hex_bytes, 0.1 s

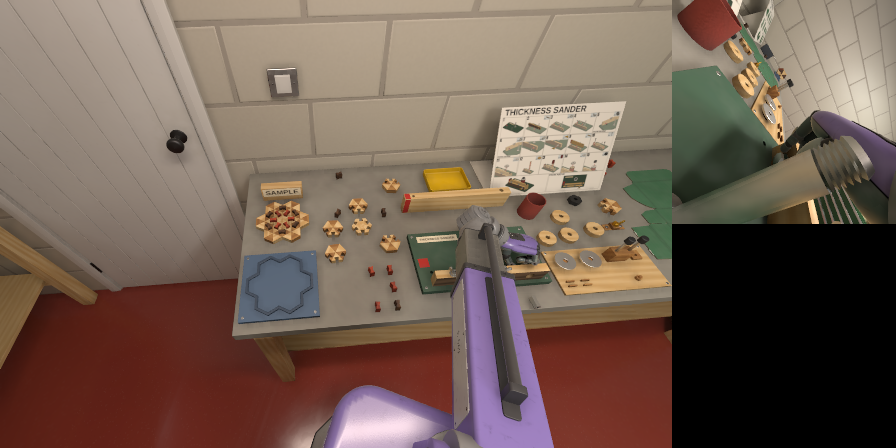R 543 786 451, 37 86 -36, 92 -38 4, 14, tips 15 24 122, 15 71 123, 6 35 85, -9 31 77, -18 32 67. Base. Camera 831, 0 80 60, 100 0 0

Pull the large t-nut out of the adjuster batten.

800800800800800800D9C800800800800800800800800800800800800800800800800800800
